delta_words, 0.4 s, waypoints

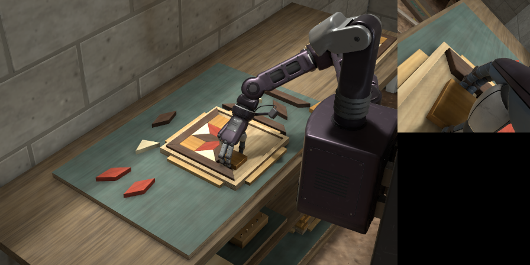R 88 1057 1306, 0 100 0, -64 0 -77, 51, tips 12 8 105, 20 71 105, 5 72 105, -9 36 47, -18 35 43. Base. Camera 1924, -1 60 80, 100 1 0

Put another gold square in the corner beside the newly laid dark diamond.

R right 0 open 7t500495500i500504500m500504500r500500500l500500500 B500500500
